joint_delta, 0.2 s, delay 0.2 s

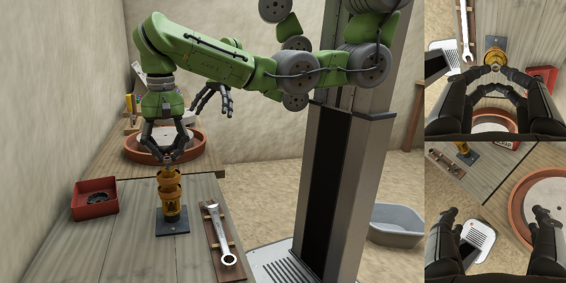R joints 32 -30 14 148 155 149 169, 329 -192 184, 46 35 -82, 50 -86 -9, 126, tips 18 -74 147, 18 74 147, -18 74 147, -18 -74 147. L joints -11 5 69 37 123 145 -55, 557 106 178, 0 0 -100, 99 -15 0, 14, tips 18 15 146, 18 -14 146, -18 -5 143, -18 6 143. Torso joints 746. Base. Camera 670 680 425, -35 -87 -36, -93 37 -1

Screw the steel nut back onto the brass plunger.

L499495500505502497502486t500488495i500518493m500510495r500490495 B500500500
